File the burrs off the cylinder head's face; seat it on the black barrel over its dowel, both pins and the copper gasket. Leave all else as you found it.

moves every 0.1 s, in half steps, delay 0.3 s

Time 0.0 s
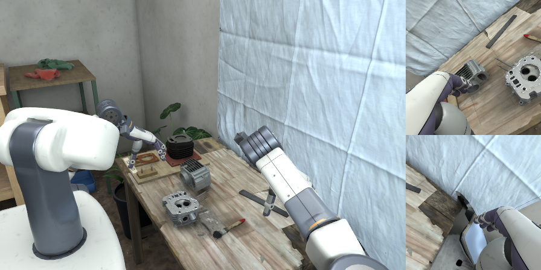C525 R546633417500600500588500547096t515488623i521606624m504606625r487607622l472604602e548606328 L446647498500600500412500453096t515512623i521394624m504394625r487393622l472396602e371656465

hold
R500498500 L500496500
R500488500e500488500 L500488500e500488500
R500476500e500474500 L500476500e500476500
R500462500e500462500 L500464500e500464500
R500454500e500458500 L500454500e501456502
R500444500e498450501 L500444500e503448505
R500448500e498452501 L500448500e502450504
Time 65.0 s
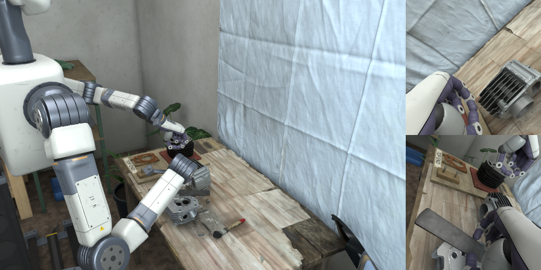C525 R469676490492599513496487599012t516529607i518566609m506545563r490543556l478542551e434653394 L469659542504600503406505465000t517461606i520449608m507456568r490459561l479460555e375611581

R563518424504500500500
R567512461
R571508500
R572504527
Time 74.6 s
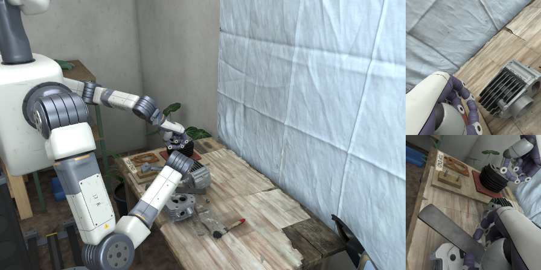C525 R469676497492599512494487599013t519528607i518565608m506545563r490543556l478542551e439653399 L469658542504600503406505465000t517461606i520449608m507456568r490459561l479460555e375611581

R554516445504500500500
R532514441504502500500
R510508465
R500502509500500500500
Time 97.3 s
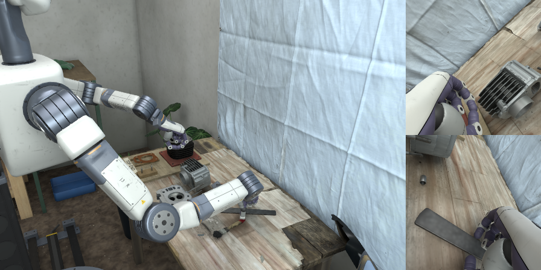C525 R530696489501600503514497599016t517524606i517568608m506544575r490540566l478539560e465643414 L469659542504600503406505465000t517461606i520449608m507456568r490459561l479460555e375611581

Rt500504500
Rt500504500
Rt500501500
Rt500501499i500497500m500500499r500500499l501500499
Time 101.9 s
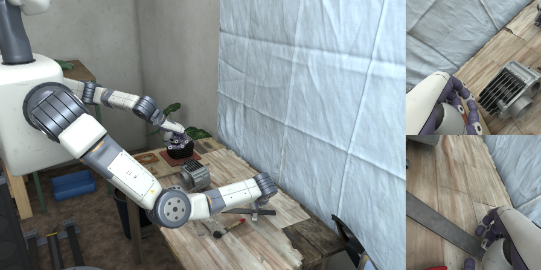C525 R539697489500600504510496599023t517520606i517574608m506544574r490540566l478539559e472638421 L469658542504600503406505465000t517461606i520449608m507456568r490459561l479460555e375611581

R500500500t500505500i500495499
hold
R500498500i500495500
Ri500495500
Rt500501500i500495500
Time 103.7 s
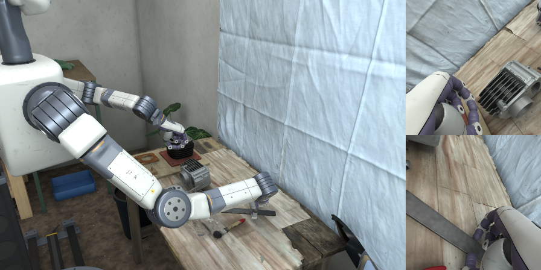C525 R539696489500600504509496600012t517528606i518565608m506544568r490541561l479540555e472638421 L469658542504600503406505465000t517461606i520449608m507456568r490459561l479460555e375611581

R509504504500512500500t501509496i502489495m500500498r500501498
R517504511500522500500
R527504515502532499500t501510495i502488494m500501498r499501498l500500499
R533504518502538499500
R535502517500540500500
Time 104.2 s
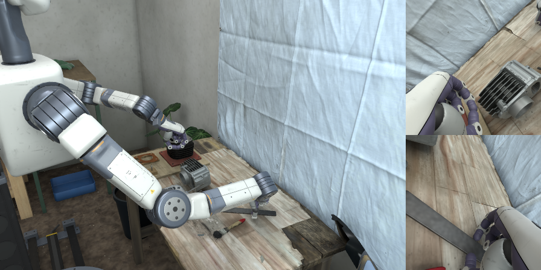C525 R540696489500600504512496599012t517528607i517565608m506544566r490542559l478541553e472638421 L469658542504600503406505465000t517461606i520449608m507456568r490459561l479460555e375611581

R535502517500542500500m500500499r500501498l500501499
R535502517500542500500
R535502517500540500500
R535502517500540500500
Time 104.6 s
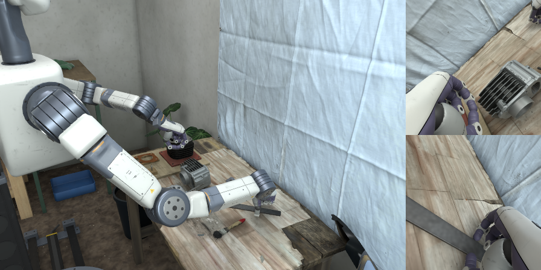C525 R546696492501600504535496594012t517528607i517565608m506545564r489543557l478541552e471639424 L469658542504600503406505465000t517461606i520449608m507456568r490459561l479460555e375611581

R528502517500534500500
R523502512499528498500
R516502507501518497500
hold
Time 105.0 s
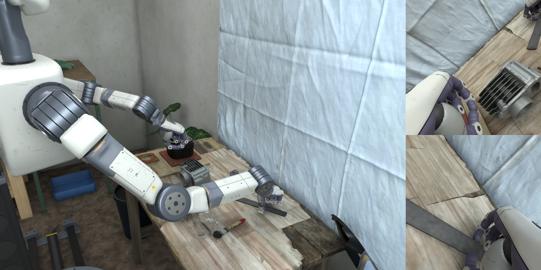C525 R552696495502600503557496582012t517528607i517565608m506545563r490543556l478542551e471638429 L469658542504600503406505465000t517461606i520449608m507456568r490459561l479460555e375611581

hold
hold
Rt500505498i501493497
Rt499500500i500499500
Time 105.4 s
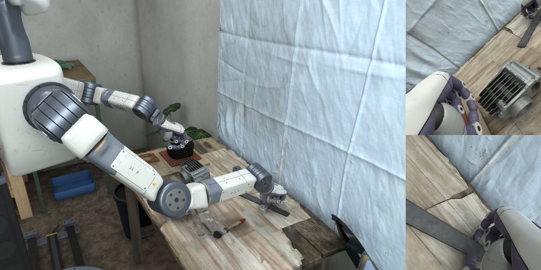C525 R556696497503600503570495571012t517528607i517565608m506545563r490543556l478542551e471638432 L469658542504600503406505465000t517461606i520449608m507456568r490459561l479460555e375611581

Rt499498500i500502500
Rt499495500i499505500
Rt499492501i499509500m500499503r500499502l500500501
R501500502t500495500i499507499m500499506r500498506l501498505
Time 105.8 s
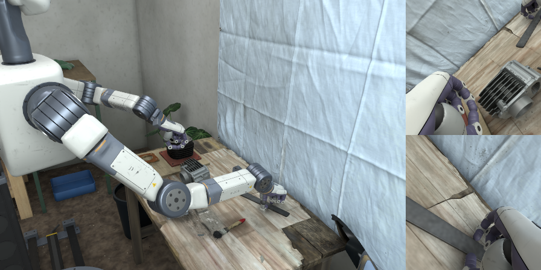C525 R556696497503600503570495571012t517528607i517565609m506545563r490543556l478542551e471638432 L469658542504600503406505465000t517461606i520449608m507456568r490459561l479460555e375611581

Ri500503499r500499504l500498503
Rm500500506r500497504l501498505
Rm500500505r500498504l501499504
Rm500500504r500499505
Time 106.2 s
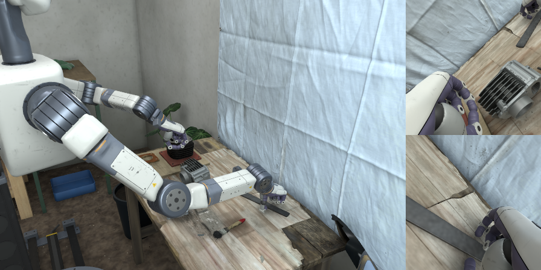C525 R556696497503600503570495571022t516521607i516573608m506544567r490542560l478541554e471638432 L469659542504600503406505465000t517461606i520449608m507456568r490459561l479460555e375611581

Rm500500503
R500498500l500500501
R500496500l500500501
R500494500
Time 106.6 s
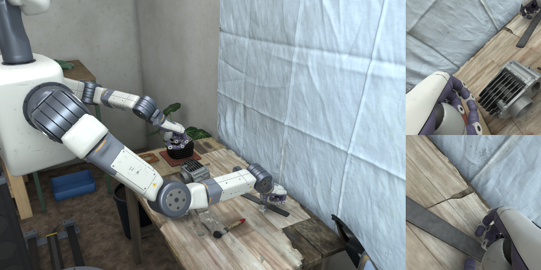C525 R556696497503600503570495571022t516521607i517573608m506544573r490540565l479539558e471638433 L469659542504600503406505465000t517461606i520449608m507456568r490459561l479460555e375611581

R499492498
R499486498
R500478500
R500468500
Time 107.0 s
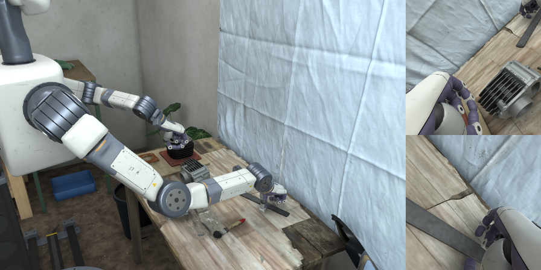C525 R556695497503600503570495571022t516521607i517573608m506544574r490540566l478539559e471638432 L469659542504600503406505465000t517461606i520449608m507456568r490459561l479460555e375611581

R495462503498498501500
R485460506498496501500
R473450513500490500500
R461434520500486500500
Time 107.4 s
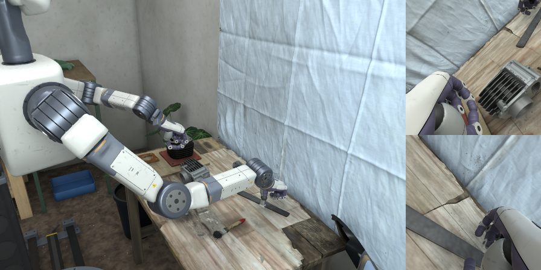C525 R556690497503600503570495571022t516521607i517573608m506544574r490540566l478539560e471638431 L469659542504600503406505465000t517461606i520449608m507456568r490459561l479460555e375611581

R454420523500484500500
R449414524501482502500
R449414524501482502500
R450414525501482502500
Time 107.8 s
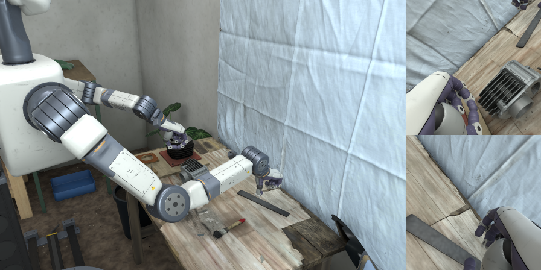C525 R550679500503600503565495576022t516521607i517573608m506544574r490540566l478539560e471639428 L469659542504600503406505465000t517461606i520449608m507456568r490459561l479460555e375611581

R448414526498482501500
R450416525498482501500
R457428521500484500500
R468444516501488502500
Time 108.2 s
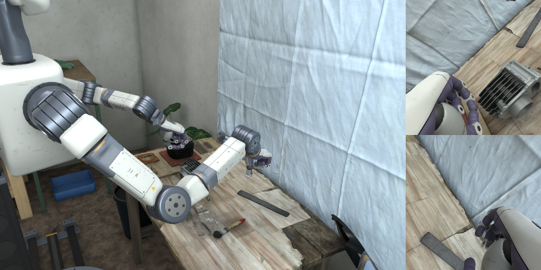C525 R539662505503600504555495584022t516521607i517573608m506544574r490540566l478539560e471638426 L469659542504600503406505465000t517461606i520449608m507456568r490459561l479460555e375611581

R480466509
hold
R498498501500498500500
hold
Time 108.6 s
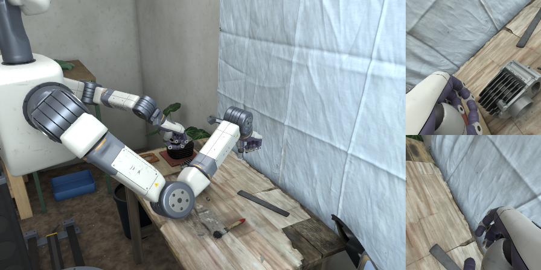C525 R531648509502600504546496588022t516521607i517573608m506544574r490540566l478539560e474636428 L469659542504600503406505465000t517461606i520449608m507456568r490459561l479460555e375611581

hold
R500500500
R500490500e497492506 L500490500e500490500
R500474500e497476506 L500474500e500474500
R500456500e500460504 L500456500e500458500
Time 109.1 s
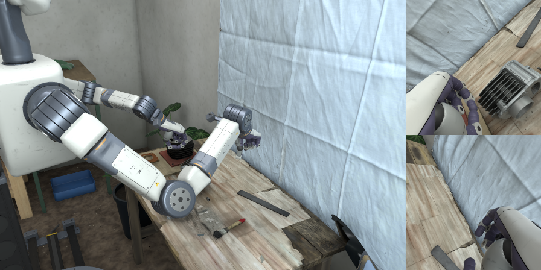C525 R531647509502600504545496589022t516521607i517573608m506544574r490540566l478539560e474635428 L469659542504600503406505465000t517461606i520449608m507456568r490459561l479460555e375611581

R500446500e504452503 L500446500e501452502
R500444500e504452503 L500444500e501452502
R500452500e501454502 L500452500e500454500
R500468500e496458497 L500466500e499458498
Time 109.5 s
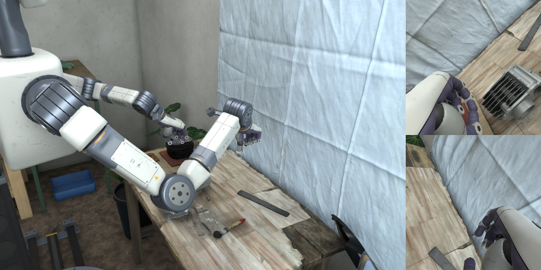C525 R531641509502600504546496589022t516521607i517573608m506544574r490540566l478539560e474631429 L469652542504600503406505465000t517461606i520449608m507456568r490459561l479460555e375607581

R500486500e496474497 Le499474498
R500498500
L500502500
hold
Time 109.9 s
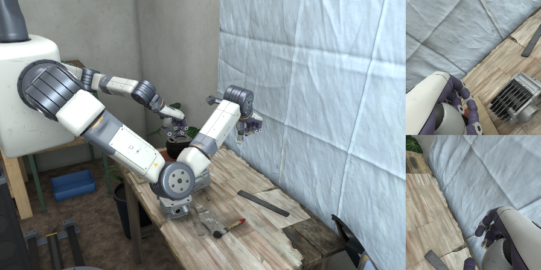C525 R531632509502600504546496589022t516521607i517573608m506544574r490540566l478539560e474622429 L469643542504600503406505465000t517461606i520449608m507456568r490459561l479460555e375597581

hold
hold
B500500497
B500499489
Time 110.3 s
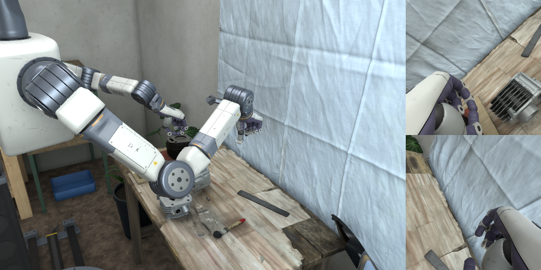C525 R531633509502600504546496589022t516521607i517573608m506544574r490540566l478539560e474621429 L469644542504600503406505465000t517461606i520449608m507456568r490459561l479460555e375596581

B499498476
B499497463
B500496452
B500495443
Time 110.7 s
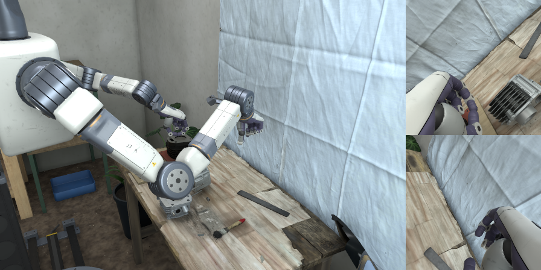C525 R532632506503600504547496588022t516521607i517573608m506544574r490540566l478539560e474621427 L471644540504600503406505467000t517461606i520449608m507456568r490459561l479460555e377596581

B499495435
B499494428
B500494425
B501494424
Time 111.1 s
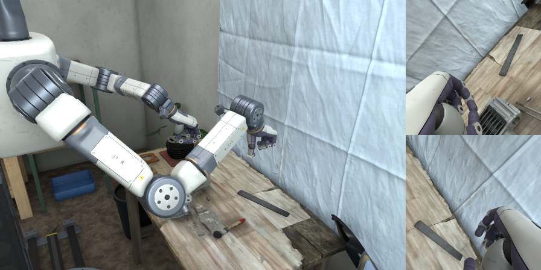C525 R539632478503600503560496580022t516521607i517573608m506544574r490540566l478539560e470621411 L483644521505600502402505482000t517461606i520449608m507456568r490459561l479460555e395596576

B501494424
B501494427
B501495432
B501495438
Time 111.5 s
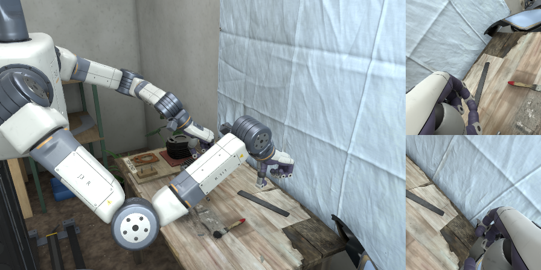C525 R541632436504600503577495564022t516521607i517573608m506544574r490540566l478539560e458621387 L497644490505600501400505505000t517461606i520449608m507456568r490459561l479460555e422596564

B502496448
B502497458
B501498469
B500499481
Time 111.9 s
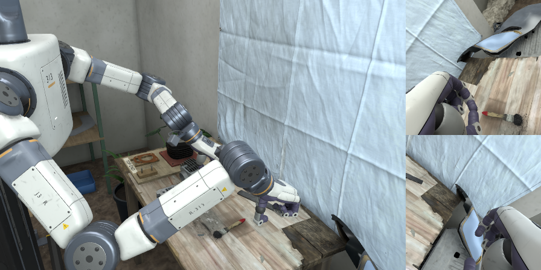C525 R535632399504600502588495547022t516521607i517573608m506544574r490540566l478539560e444621367 L503644462505600500403505525000t517461606i520449608m507456568r490459561l479460555e445596548

hold
hold
hold
hold
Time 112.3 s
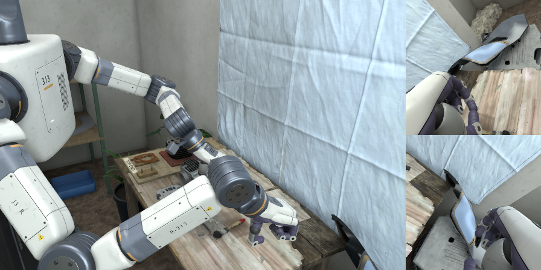C525 R531632385504600502592495540022t516521607i517573608m506544574r490540566l478539560e436621359 L504644450505600500406505532000t517461606i520449608m507456568r490459561l479460555e455596539

hold
hold
hold
hold
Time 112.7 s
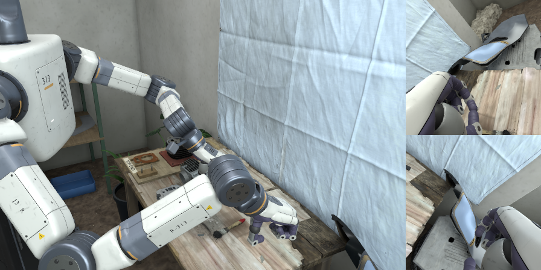C525 R531632386504600501591496540022t516521607i517573608m506544574r490540566l478539560e436621359 L504644451505600500405505532000t517461606i520449608m507456568r490459561l479460555e455596540

L499500519507494501500
L498500538514486501500t500502500i499497500m500500502r500500501l500500501
L498500554521480500500t500508501i498489500m500500505r500500502l500501503
L495500557523476501500t500512502i498485500m500500506l500501504
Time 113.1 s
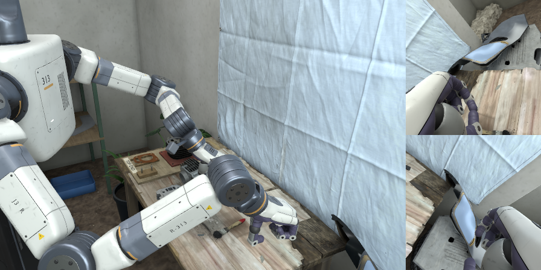C525 R531632386504600501591496540022t516521607i517573608m506544574r490540566l478539560e436621359 L504644451505600500405505532000t517461606i520449608m507456568r490459561l479460555e455596539

L496500559526474502500t500510500i498488500m500500502r500500502l501501503
L498500558529472502500m500500502r500500502l500500502
L498502558529472502500r500500502e512486489
L497502557529472502500l500500501
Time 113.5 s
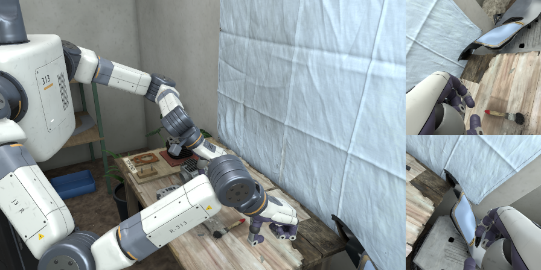C525 R531632386504600501591496540022t516521607i517573608m506544574r490540566l478539560e436621359 L503644462503599515402501518007t517469607i518437608m507456573r490459563l478461558e455595541

L497502557529472502500r500501501
L497502557529472502500r500501501
L498502558529472502500
L500504557529474502500r500500501
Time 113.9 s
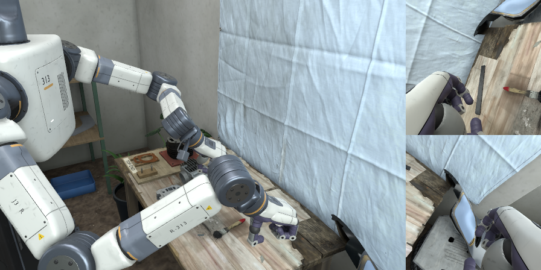C525 R531632386504600501591496540022t516521607i517573608m506544574r490540566l478539560e436621359 L502644474497594534400498499012t517473606i517434608m507457574r490459565l478461560e457593539

L500514557529474502500
L498530558529474502500
L499558556526476502500e497518486
L499584548522478502500e492530482
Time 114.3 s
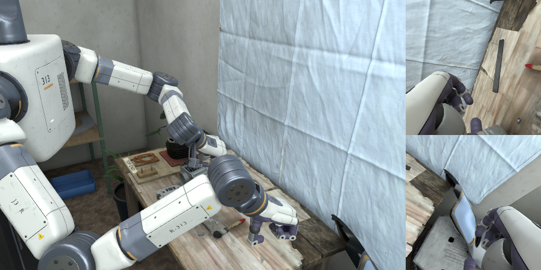C525 R531632386504600501591496540022t516521607i517573608m506544574r490540566l478539560e436621359 L501644487488586550402498479012t517473606i517434608m507456574r490460566l478461560e458593537

L500602537514484501500e487540477
L498610526509490500500e484546475
L499610519506496499500e483546473
L499606514504498500500e483546468
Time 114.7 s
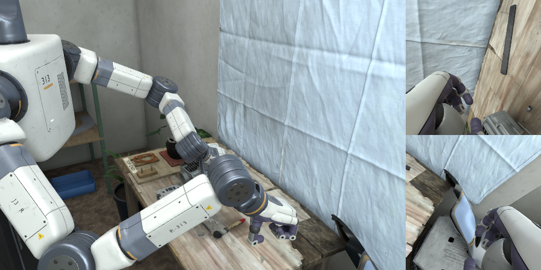C525 R531632386504600501591496540022t516521607i517573608m506544574r490540566l478539560e436621359 L501654497479577560406501465012t517473606i517434608m507456574r490460566l478461560e458597534

L499586510502498499500e486536471
L499560507502498499500
L499532503
hold
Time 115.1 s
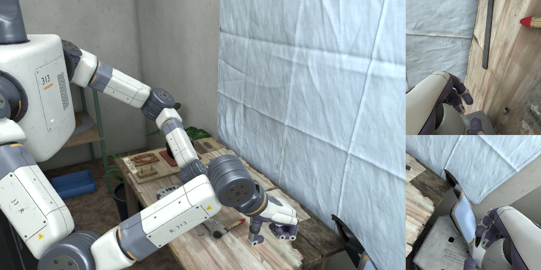C525 R531632386504600501591496540022t516521607i517573608m506544574r490540566l478539560e436621359 L500678502475573563408503460012t517473606i517434608m507456574r490460566l479461560e454606528

hold
hold
hold
hold
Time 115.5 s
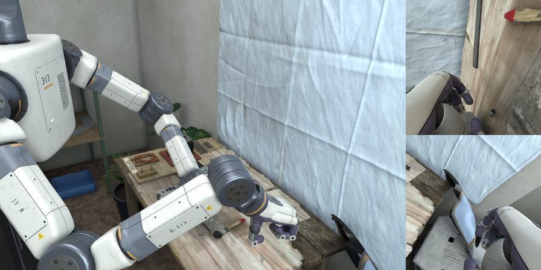C525 R531632386504600501591496540022t516521607i517573608m506544574r490540566l478539560e436621359 L500684502475573563409503459012t517473606i517434608m507456574r490460566l479461560e453609525

L500498500
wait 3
L498512508500502500500
L496526514500504500500
L495536519500504500500
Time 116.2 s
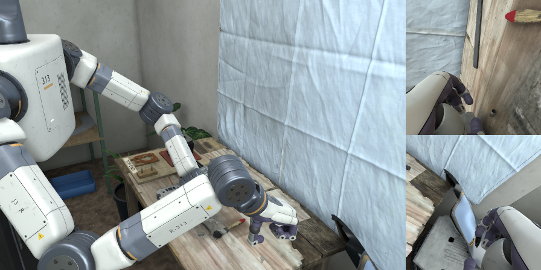C525 R531632386504600501591496540022t516521607i517573608m506544574r490540566l478539560e436621359 L500684502475573563409504459012t517473606i517434608m507456574r490460566l479461560e453609525

L494536517500504500500
L494530515500504500500
L495522512
L498516508
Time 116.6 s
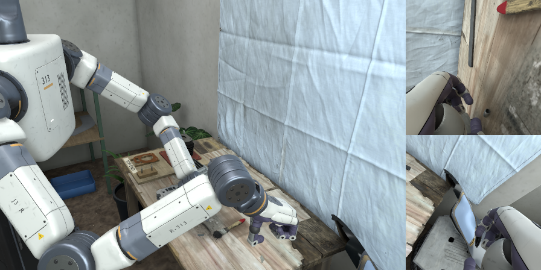C525 R531632386504600501591496540022t516521607i517573608m506544574r490540566l478539560e436621359 L500689505476573564408504461012t517473606i517434608m507456574r490460566l479461560e451611526

L498514508
L497514506
L497512506
L497508504
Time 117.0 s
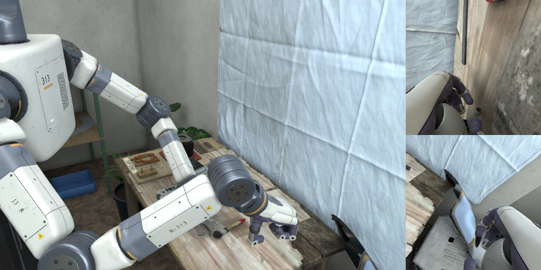C525 R531632386504600501591496540022t516521607i517573608m506544574r490540566l478539560e436621359 L499693507477573564407504463012t517473606i517434608m507456574r490460566l479461560e450613526

hold
hold
Lt500495500i500505500
hold
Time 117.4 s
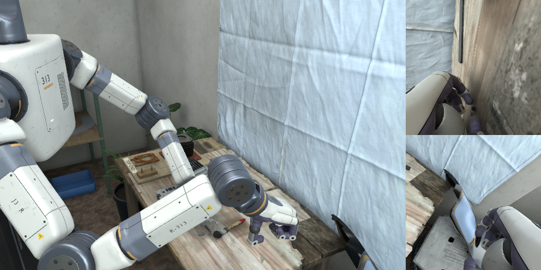C525 R531632386504600501591496540022t516521607i517573608m506544574r490540566l478539560e436621359 L498695508477573564407504463012t517473606i517434608m507456574r490460566l479461560e449614526

Li501505500
Li501505500
Li501505500
Lt500503500i500505500
L500500500t500504500i500505500
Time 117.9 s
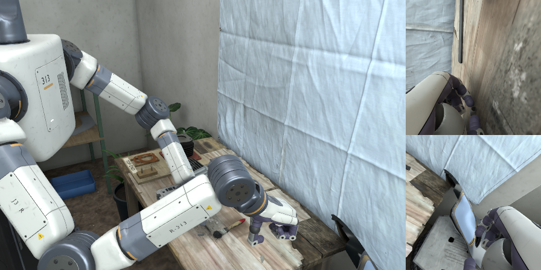C525 R531632386504600501591496540022t516521607i517573608m506544574r490540566l478539560e436621359 L498695508477573564407504463005t517468606i518438608m507456574r490460566l479461560e449614526

Li500505500
Li501505499
Lt500498500i500501499
Lt501495499i501503498m500500498r500500498l500500498
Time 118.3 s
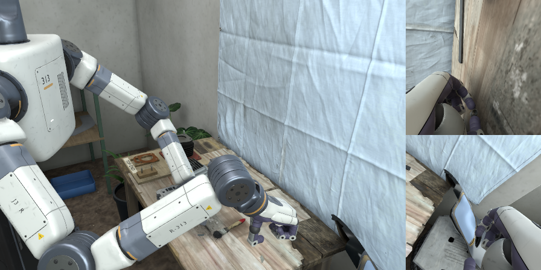C525 R531632386504600501591496540022t516521607i517573608m506544574r490540566l478539560e436621359 L498695508477573564407504463005t517470606i518443608m507456574r490460566l479461560e449614526

Lt501494498i501503498m500500497r500500497l501500497
Lt500497499i500502499
Lt500498499i500503498m500500497r500500497l501499497
Lm500500497r500500497
